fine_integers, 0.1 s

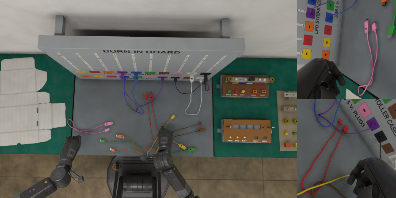R 352 -164 53, 2 -24 -97, 100 9 0, 17, tips 17 25 107, 17 70 108, 6 43 74, -10 41 66, -22 40 59. L 319 332 110, 33 47 -82, -82 58 0, 17, tips 17 -25 106, 17 -69 108, 6 -43 74, -10 -40 66, -22 -39 60. Base. Camera 402 -62 1275, 13 -1 -99, 1 -100 1
35187,-16390,5321,19946,21718,-2434,1693,1737,2455,10673,1742,6955,10777,597,4342,7403,-1008,4055,6620,-2183,3950,5905,31892,33249,10978,-11859,22871,3691,1659,1667,-2482,10646,1704,-6934,10763,637,-4348,7430,-966,-4007,6599,-2156,-3909,5972,0,0,0

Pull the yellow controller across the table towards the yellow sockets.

33741,-19111,5127,22012,19983,-2523,1740,1730,2436,10681,1716,6998,10751,571,4347,7332,-1021,4052,6550,-2161,3952,5917,31901,33261,10969,-11851,22862,3712,1689,1672,-2461,10654,1704,-6949,10770,679,-4380,7415,-985,-4008,6592,-2137,-3900,6003,-13,6,0
